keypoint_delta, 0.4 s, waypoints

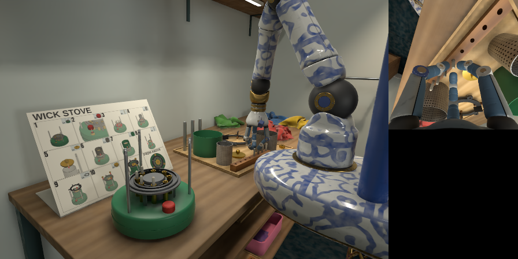R 257 315 950, 0 100 0, -81 -1 59, 18, tips 0 -17 147, 15 8 147, -15 9 147. Base. Camera 394, 0 25 97, 100 -1 0

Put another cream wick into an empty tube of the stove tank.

R500511499487501510512501492t500507500i491496500m507496500 B500500500
